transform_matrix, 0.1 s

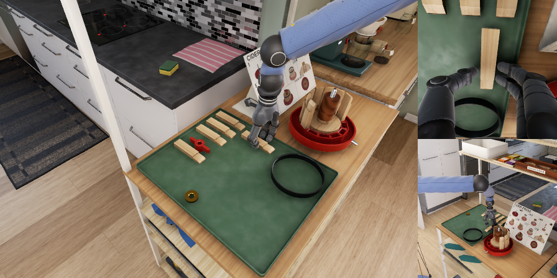R 806 -251 34, 0 -1 -100, 23 -97 1, 39, tips 0 -32 177, 15 31 178, -15 30 178. Base. Camera 295 296 736, 61 -38 -69, -53 -85 -1
matrix: 0.973 0.233 -0.003 0.806 0.233 -0.972 -0.011 -0.251 -0.005 0.010 -1.000 0.034; gripper: 0.039; thumb: 0.000 -0.032 0.177; index: 0.015 0.031 0.178; middle: -0.015 0.030 0.178
base: 0.000 0.000 0.000

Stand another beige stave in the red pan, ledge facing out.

matrix: 0.973 0.230 -0.002 0.806 0.230 -0.973 -0.009 -0.252 -0.004 0.008 -1.000 0.028; gripper: 0.040; thumb: 0.000 -0.031 0.176
